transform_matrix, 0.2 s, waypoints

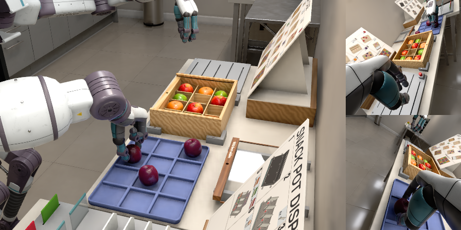R 773 -168 844, 0 0 -100, 20 98 0, 23, tips 21 28 153, 22 88 155, 9 54 81. L 745 436 960, 0 0 -100, -71 71 0, 16, tips 22 -40 153, 34 -76 155, 9 -76 154. Base. Camera 1154 -966 1459, -27 82 -50, 95 31 -1
right matrix: -0.979 0.203 -0.001 0.773 0.203 0.979 -0.001 -0.168 0.001 -0.001 -1.000 0.844; gripper: 0.023; thumb: 0.021 0.028 0.153; index: 0.022 0.088 0.155; middle: 0.009 0.054 0.081
left matrix: -0.709 -0.705 0.002 0.745 -0.705 0.709 -0.002 0.436 0.000 -0.003 -1.000 0.960; gripper: 0.016; thumb: 0.022 -0.040 0.153; index: 0.034 -0.076 0.155; middle: 0.009 -0.076 0.154
base: 0.000 0.000 0.000

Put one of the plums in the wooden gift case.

right matrix: -0.979 0.203 -0.001 0.773 0.203 0.979 -0.001 -0.168 0.001 -0.001 -1.000 0.855; gripper: 0.009; thumb: 0.021 0.038 0.151; index: 0.023 0.078 0.153; middle: 0.009 0.054 0.079
left matrix: -0.709 -0.705 0.000 0.745 -0.705 0.709 -0.004 0.435 0.003 -0.002 -1.000 0.961; middle: 0.009 -0.077 0.154
base: 0.001 0.000 0.000
